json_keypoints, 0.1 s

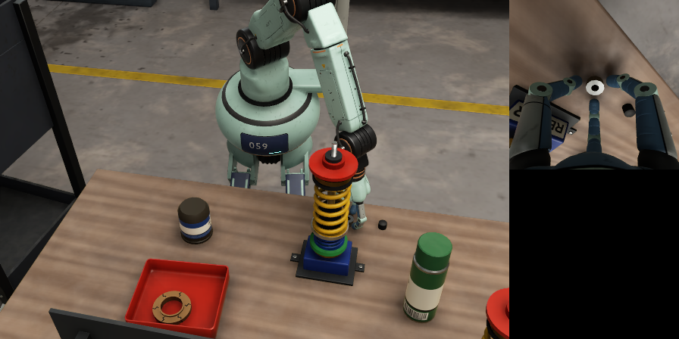R 348 241 22, -1 0 -100, -4 100 0, 43, tips 0 -29 147, 26 15 147, -25 15 147. Base. Camera 1410 129 1097, -75 -9 -65, -8 100 -4
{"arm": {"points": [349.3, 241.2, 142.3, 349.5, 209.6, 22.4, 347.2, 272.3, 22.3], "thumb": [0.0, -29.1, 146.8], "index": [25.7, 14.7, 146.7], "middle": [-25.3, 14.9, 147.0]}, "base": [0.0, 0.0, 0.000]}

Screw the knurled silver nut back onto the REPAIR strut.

{"arm": {"points": [349.2, 240.7, 135.8, 349.4, 213.0, 15.9, 347.4, 268.3, 15.8], "thumb": [0.0, -24.7, 146.2], "index": [20.7, 11.7, 145.6], "middle": [-20.3, 11.9, 145.9]}}
